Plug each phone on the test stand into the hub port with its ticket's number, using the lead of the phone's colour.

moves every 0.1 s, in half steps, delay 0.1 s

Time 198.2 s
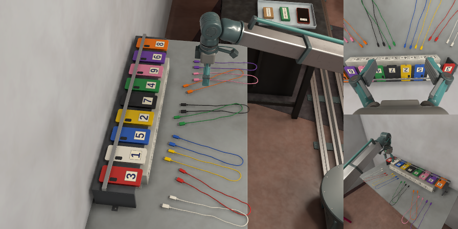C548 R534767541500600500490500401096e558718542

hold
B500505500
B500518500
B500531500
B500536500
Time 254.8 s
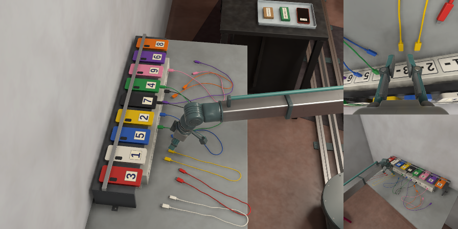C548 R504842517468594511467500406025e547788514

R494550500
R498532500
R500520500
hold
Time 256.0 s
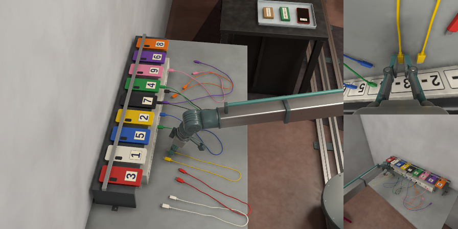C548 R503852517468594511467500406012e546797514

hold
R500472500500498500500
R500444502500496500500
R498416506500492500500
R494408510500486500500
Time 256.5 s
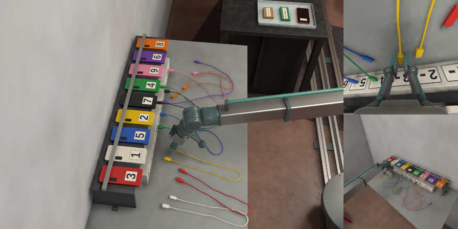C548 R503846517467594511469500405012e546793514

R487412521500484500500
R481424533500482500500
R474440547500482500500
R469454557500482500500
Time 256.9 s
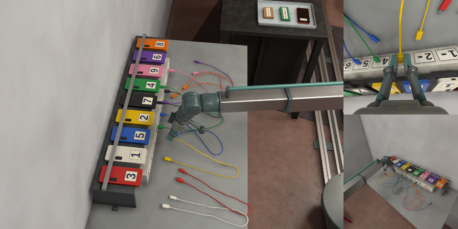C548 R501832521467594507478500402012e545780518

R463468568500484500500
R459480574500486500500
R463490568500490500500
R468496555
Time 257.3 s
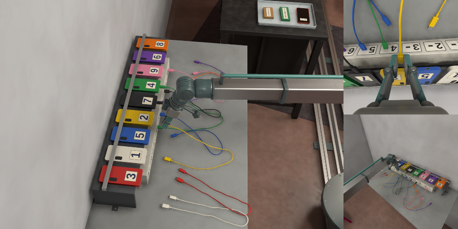C548 R494826533466594504488500401012e539774530

R481498533
hold
R498500504502500502500
hold
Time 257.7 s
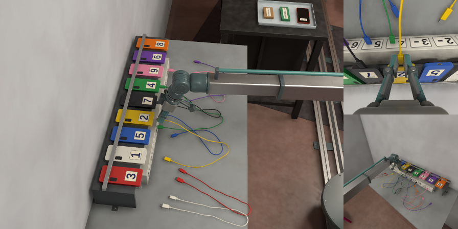C548 R491826539466594503489500401012e535773537

hold
R494500500
R488500501
R484502501
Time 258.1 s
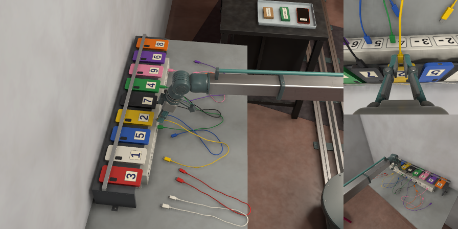C548 R491826539465594504489500401012e536773536

R484502503
R482500503
R480500503
R474500503
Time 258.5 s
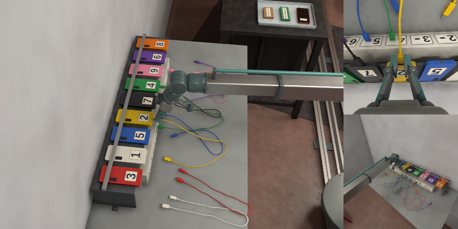C548 R488826539466594504489500401012e533773537

R472500503
R474500503
R480500503500500504500
R490500500
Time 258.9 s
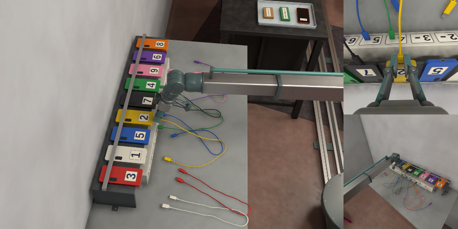C548 R487826539468595504489500401012e530773537

R500500500
R504500500
hold
hold
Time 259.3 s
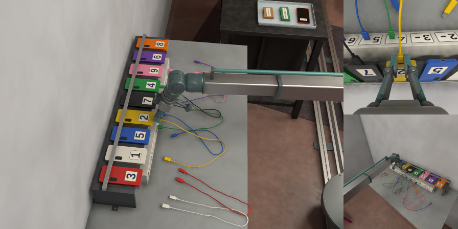C548 R487826539466594504489500401012e531773537

R502500500500500500513
hold
hold
hold
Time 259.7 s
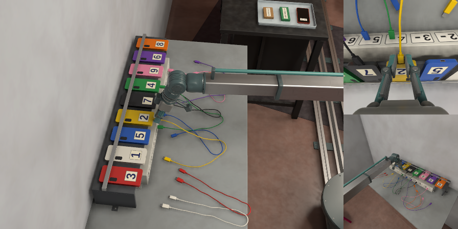C548 R487826539465594504489500401023e532773537

hold
hold
R506492498
R516478495
R527470477500502500500
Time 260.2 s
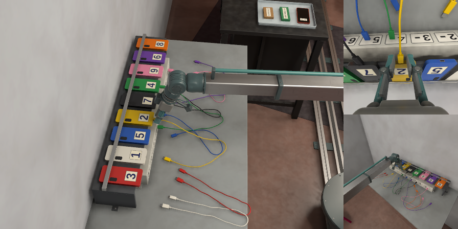C548 R488825539466594504489500401025e532773537

R534470446500506500500
R536480416500512500500
R535490398500516498500
R533504396500518498500
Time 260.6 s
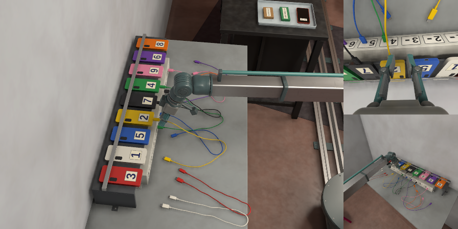C548 R493820529466594505485500401025e537769529

R528514407500516500500
R522530421500516500500
R517546435500514500500
R514564449498514500500
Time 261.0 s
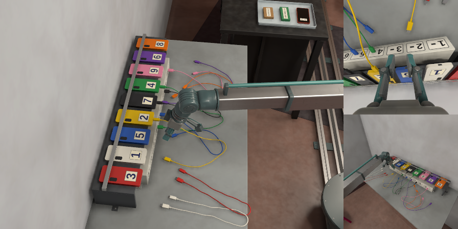C548 R498824513467594509475500403025e542770513

R508578464500512500500
R507580478500510500500
R503572486
R502552496
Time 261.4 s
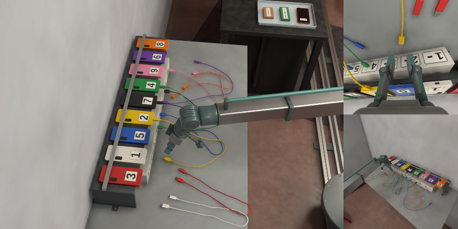C548 R500837507468594511468500405025e543782505

R500528500
hold
hold
hold
R498522500500508500500
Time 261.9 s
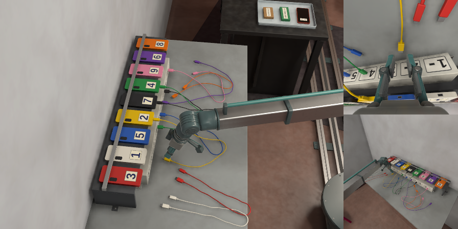C548 R500842506468594511467500405025e543788504

R496544500500514500500
R494556498500514500500
R494550498
R498532500500504500500
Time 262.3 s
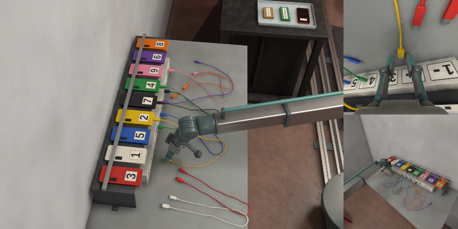C548 R499849506468594514461500408025e542793503

R500520500
hold
hold
R500500500500500500475
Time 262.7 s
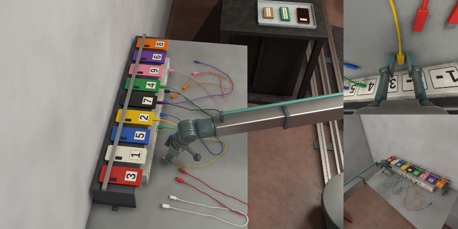C548 R499852506469594514460500408025e541797503

hold
hold
hold
hold
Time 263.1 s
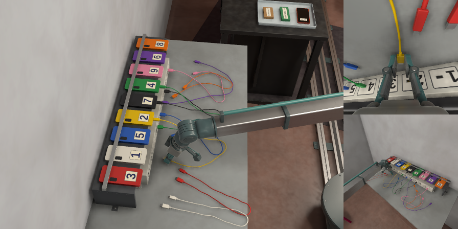C548 R499852506469594514460500408015e541797503

hold
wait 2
R496484500500498500500
R492468502500492500500
R488464503500480500500
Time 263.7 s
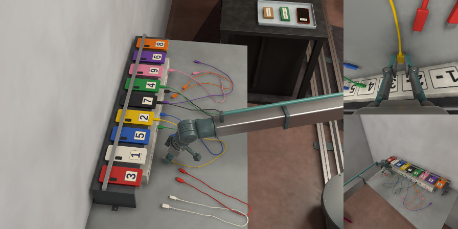C548 R499852506469594514460500408015e541796503

R488472503500470500500
R484482501500462500500
R480486503500462500500
R472488503498470500500
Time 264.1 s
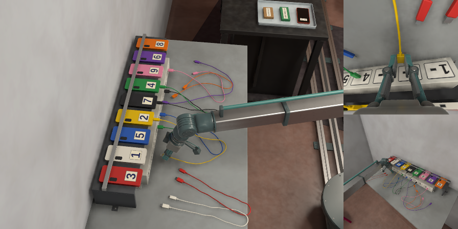C548 R497846507467594509475500403015e540792506

R468492503498482500500
R474496503500490500500
hold
hold
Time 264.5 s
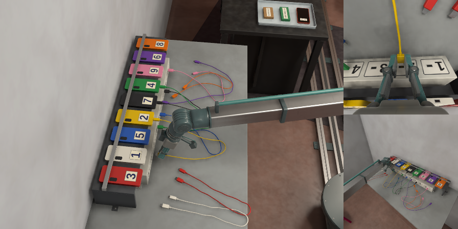C548 R492845507466594504489500401015e536790509

hold
R494500500
R488500501
R484500501
R484500503
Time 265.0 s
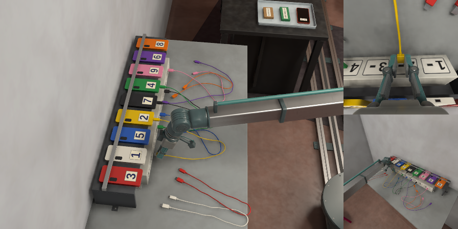C548 R490845507466594504490500401015e535790509

R480500503
R478500503
R474500503
R470500503
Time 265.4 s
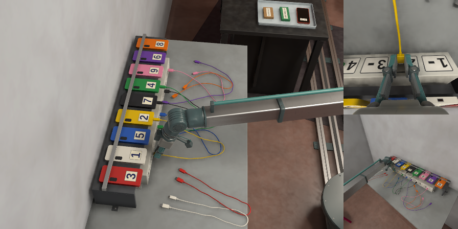C548 R488845508467594504490500401015e531790509

hold
hold
R492500500
R502500500
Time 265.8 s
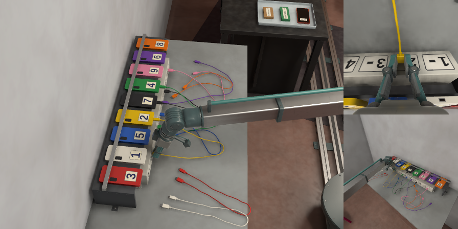C548 R486845508468595504490500401015e529790509

R504500500
hold
hold
R502500500500502500510
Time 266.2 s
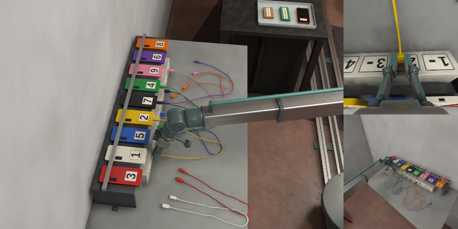C548 R487845508466594503490500401015e531790509

hold
hold
R502500500
R508492498
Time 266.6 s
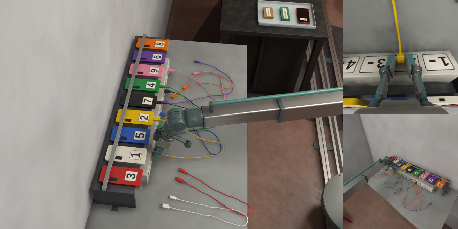C548 R487845508466594504489500401025e531790509

R520476493
R539468476500508500500
R558472453500520500500
R569482433500532500500
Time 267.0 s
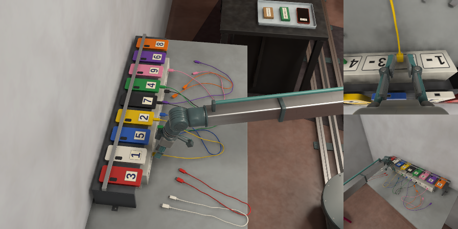C548 R490842507466594504488500401025e534787508

R573490423500540500500
R572496419500542500500
R574502415500542500500
R566506421500534500500
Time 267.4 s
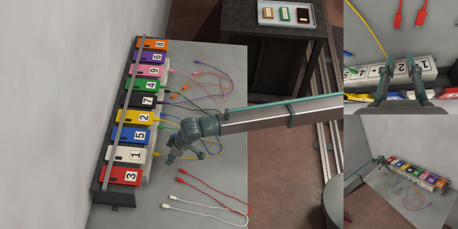C548 R502839494467594511467500406025e545785493

R555510435500522500500
R536512458500512500500
R519508477
hold
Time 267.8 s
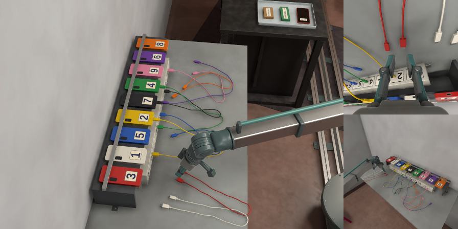C548 R513841482469594516452500412025e554787480

hold
hold
R496524500500498498500
R492546498
R492560498500496500500
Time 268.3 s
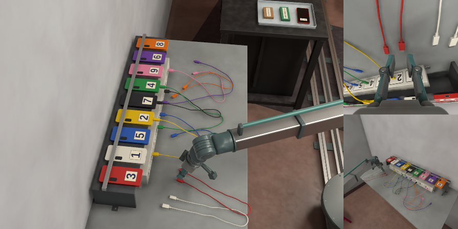C548 R513842481470594517452500412025e554788479

R494554498
R498536500
R500520500
R500508500
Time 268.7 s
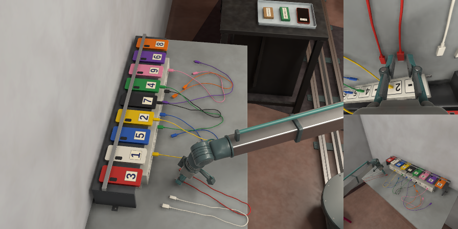C548 R512851481470594516453500412025e553796479

hold
R500500500500500500475
hold
hold
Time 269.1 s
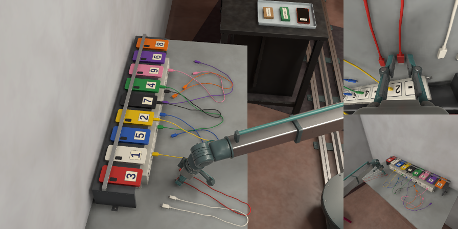C548 R512852481470594516453500412025e553797479

hold
hold
hold
hold
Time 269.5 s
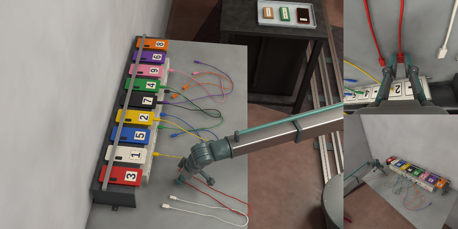C548 R512852481470594516453500412015e553797479

hold
R498476506
R495454512500498500500
R489440529500494500500
R482444543500488500500
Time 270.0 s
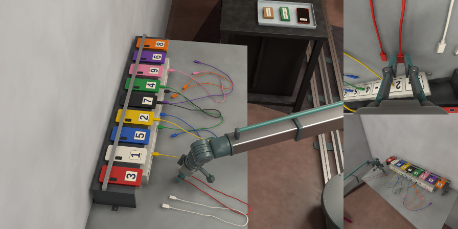C548 R512847482469594516454500411015e553794480

R473456563500484500500
R466468580500478500500
R460482596500474500500
R457490604500470500500
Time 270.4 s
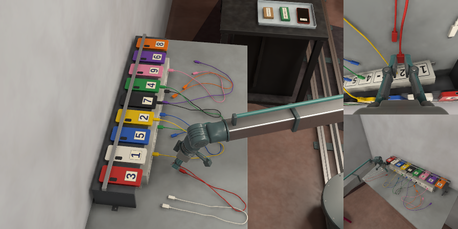C548 R507840494468594513463500407015e550786490

R455496610500470500500
R455502610500470500500
R455510606500474502500
R458518598500478502500
